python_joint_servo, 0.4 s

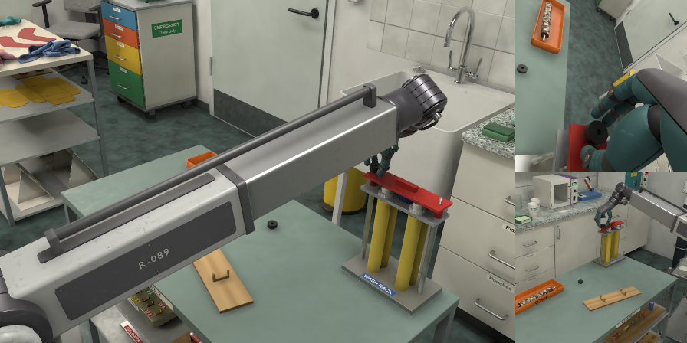R joints -9 100 290 35 -86 -68, 807 235 275, 2 1 -100, 19 98 1, 33, tips 15 23 122, 24 72 123, 6 71 123, -9 32 78, -18 32 70. Torso joints 687. Base. Camera 147 -568 818, 37 79 -49, 91 -41 2
arm.servo_j([-0.159, 1.751, 0.290, 0.607, -1.496, -1.192])
arm.gripper.move(0.033)
arm.move_thumb(0.015, 0.023, 0.122)
arm.move_index(0.024, 0.072, 0.123)
arm.move_middle(0.006, 0.071, 0.123)
arm.move_ring(-0.009, 0.032, 0.078)
arm.move_little(-0.018, 0.032, 0.070)
torso.move(0.687)
base.move(0.000, 0.000, 0.000)

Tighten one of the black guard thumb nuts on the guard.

arm.servo_j([-0.160, 1.750, 0.290, 0.606, -1.495, -1.185])
arm.gripper.move(0.016)
arm.move_thumb(0.015, 0.031, 0.122)
arm.move_index(0.024, 0.062, 0.122)
arm.move_middle(0.006, 0.063, 0.123)
arm.move_little(-0.017, 0.032, 0.070)
